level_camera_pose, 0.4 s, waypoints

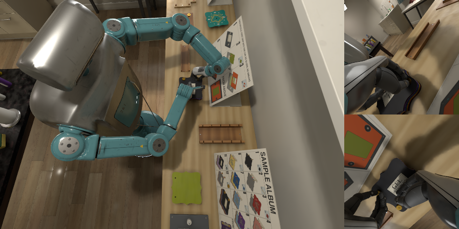R 54 837 468, 14 39 91, -6 92 -39, 5, tips 15 37 124, 21 57 125, 4 56 125. L 107 851 518, 1 100 0, 94 0 -34, 0, tips 19 -40 122, 22 -57 124, 6 -53 122. Base. Camera 1718, -6 95 32, 100 6 0
R513709367514539591494592461005t500500500i500500500m500500500 L527713379501600500594500466000t500500500i500500500m500500500 B500500500

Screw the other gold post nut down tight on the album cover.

R514713367514537592494593463013m499516503 L527713380500600500597500477004t497504501i501497501m500492503
